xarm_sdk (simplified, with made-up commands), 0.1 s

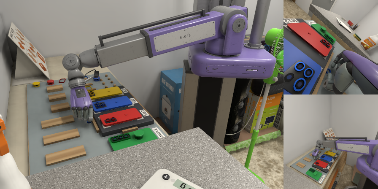R 345 -538 20, 0 -1 -100, 87 49 0, 5, tips 17 30 104, 18 65 105, 6 36 86, -8 31 78, -19 32 71. Base. Camera 1094 -257 526, -89 -8 -45, -9 100 0
arm.set_servo_cartesian([344.7, -538.4, 19.6, 180.0, 0.4, 119.7])
arm.set_gripper_position(50)
arm.move_thumb(17.5, 30.1, 104.4)
arm.move_index(17.9, 65.1, 105.1)
arm.move_middle(6.3, 36.0, 86.2)
arm.move_ring(-8.2, 31.4, 77.9)
arm.move_little(-18.6, 31.9, 70.8)
base.move(0.0, 0.0, 0.0)

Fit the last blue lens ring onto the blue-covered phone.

arm.set_servo_cartesian([344.5, -538.1, 11.8, 180.0, 0.4, 119.6])
arm.set_gripper_position(46)
arm.move_thumb(17.4, 30.2, 104.4)
arm.move_index(17.9, 64.9, 105.0)
arm.move_middle(6.6, 35.8, 86.0)
arm.move_ring(-8.3, 30.8, 77.2)
arm.move_little(-18.2, 32.0, 71.1)
base.move(0.1, 0.0, 0.0)
